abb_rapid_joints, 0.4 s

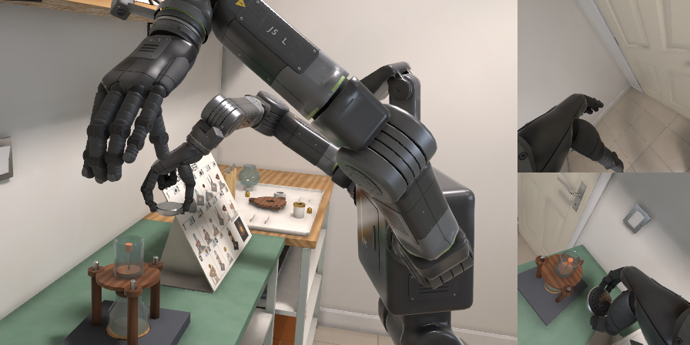R joints 128 24 -96 97 83 -79 70, 534 -30 256, 1 0 -100, 100 8 1, 51, tips 15 12 124, 24 79 125, 6 77 125, -10 42 56, -22 42 51. L joints 150 40 -110 51 74 -109 54, 519 482 467, 0 0 -100, -47 -88 0, 96, tips 15 12 123, 21 -106 124, 4 -106 125, -13 -107 122, -28 -104 102. Torso joints 201. Base. Camera 410 1068 597, -6 -97 -23, -100 4 6
T_ROB_R: MoveAbsJ [127.7,23.8,-96.2,96.6,82.7,-78.7,69.9], vmax, fine, tool0;
T_ROB_R: g_MoveTo 50.8;
T_ROB_R: Set_thumb [15.1,12.4,124.3];
T_ROB_R: Set_index [24.3,79.0,125.5];
T_ROB_R: Set_middle [6.3,77.4,125.2];
T_ROB_R: Set_ring [-10.4,42.3,55.8];
T_ROB_R: Set_little [-21.9,41.7,50.5];
T_ROB_L: MoveAbsJ [150.4,40.1,-110.3,50.6,74.3,-108.7,54.3], vmax, fine, tool0;
T_ROB_L: g_MoveTo 96.0;
T_ROB_L: Set_thumb [15.1,12.0,123.1];
T_ROB_L: Set_index [21.1,-105.7,124.2];
T_ROB_L: Set_middle [4.0,-106.2,125.3];
T_ROB_L: Set_ring [-12.5,-106.9,121.6];
T_ROB_L: Set_little [-28.1,-104.4,102.2];
Set_torso [200.8];
Set_base [0.0,0.0,0.0];

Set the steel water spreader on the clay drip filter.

T_ROB_R: MoveAbsJ [125.5,6.4,-95.7,73.2,83.2,-77.5,64.1], vmax, fine, tool0;
T_ROB_R: g_MoveTo 35.8;
T_ROB_R: Set_thumb [16.1,28.1,122.4];
T_ROB_R: Set_index [23.5,70.3,124.6];
T_ROB_R: Set_middle [6.1,69.7,123.4];
T_ROB_R: Set_ring [-10.6,42.5,55.7];
T_ROB_R: Set_little [-21.1,40.9,50.9];
T_ROB_L: MoveAbsJ [150.5,40.1,-110.2,50.6,74.3,-108.8,54.3], vmax, fine, tool0;
Set_base [0.0,-0.1,0.0];
